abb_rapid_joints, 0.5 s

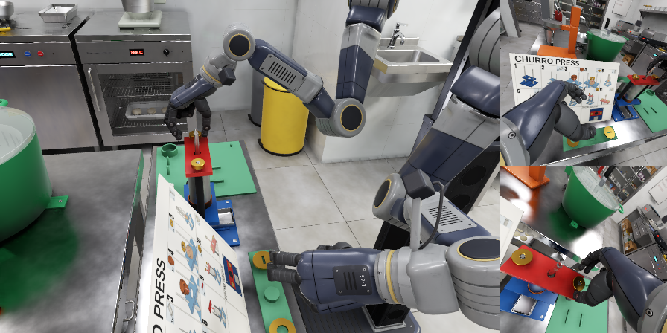R joints -51 38 46 97 -31 -85 -1, 538 -98 255, 0 0 -100, 100 -8 0, 43, tips 12 15 125, 24 73 126, 7 73 125, -10 40 66, -21 39 59. L joints 0 15 61 106 49 -114 -15, 386 286 251, 7 -74 -67, -100 -9 0, 59, tips 15 -9 124, 23 -84 125, 6 -84 125, -10 -41 66, -21 -39 60. Torso joints 675. Base. Camera 532 580 643, -17 -79 -59, -98 18 4
T_ROB_R: MoveAbsJ [-51.0,38.2,46.5,97.4,-30.8,-84.6,-1.5], vmax, fine, tool0;
T_ROB_R: g_MoveTo 43.4;
T_ROB_R: Set_thumb [11.9,14.7,124.7];
T_ROB_R: Set_index [24.3,73.0,125.8];
T_ROB_R: Set_middle [6.8,73.4,125.0];
T_ROB_R: Set_ring [-10.0,40.5,66.1];
T_ROB_R: Set_little [-21.1,39.4,59.3];
T_ROB_L: MoveAbsJ [-0.5,15.3,61.1,106.4,49.1,-114.1,-15.2], vmax, fine, tool0;
T_ROB_L: g_MoveTo 59.5;
T_ROB_L: Set_thumb [14.6,-9.3,124.3];
T_ROB_L: Set_index [23.3,-83.8,125.1];
T_ROB_L: Set_middle [6.2,-83.7,125.3];
T_ROB_L: Set_ring [-9.9,-40.6,65.6];
T_ROB_L: Set_little [-21.5,-38.6,59.5];
Set_torso [675.0];
Set_base [0.0,0.0,0.0];

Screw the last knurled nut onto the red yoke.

T_ROB_R: MoveAbsJ [-51.2,38.7,46.1,96.5,-31.3,-84.2,-0.7], vmax, fine, tool0;
T_ROB_R: g_MoveTo 28.1;
T_ROB_R: Set_thumb [17.9,22.9,123.9];
T_ROB_R: Set_index [24.2,73.0,125.8];
T_ROB_R: Set_middle [6.7,73.2,124.9];
T_ROB_R: Set_ring [-10.0,40.5,66.2];
T_ROB_R: Set_little [-21.6,39.5,58.7];
T_ROB_L: MoveAbsJ [-0.5,15.4,61.1,106.2,49.0,-114.1,-15.3], vmax, fine, tool0;
T_ROB_L: g_MoveTo 59.2;
T_ROB_L: Set_thumb [14.7,-8.5,124.3];
T_ROB_L: Set_index [23.3,-83.9,125.1];
T_ROB_L: Set_middle [6.2,-84.5,125.1];
T_ROB_L: Set_ring [-9.9,-40.7,65.1];
T_ROB_L: Set_little [-21.3,-38.6,59.6];
Set_base [0.2,0.0,0.0];
